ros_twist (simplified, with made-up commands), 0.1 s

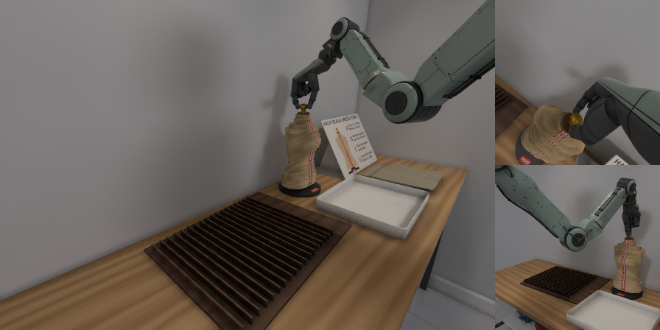R 649 -312 356, 0 0 -100, 100 -8 0, 13, tips 17 34 148, 24 79 151, 8 54 75, -13 52 67. Camera 285 552 416, 57 -76 -31, -81 -59 -2

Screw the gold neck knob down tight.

twist: {linear: {x: 0.000, y: 0.000, z: 0.000}, angular: {x: 0.00, y: 0.00, z: 0.00}}
gripper: {position: 0.013}
thumb: {thumb_x: -0.001, thumb_y: -0.010, thumb_z: -0.004}
index: {index_x: 0.000, index_y: 0.009, index_z: -0.003}
middle: {middle_x: 0.000, middle_y: 0.000, middle_z: 0.000}
ring: {ring_x: 0.000, ring_y: 0.000, ring_z: 0.000}
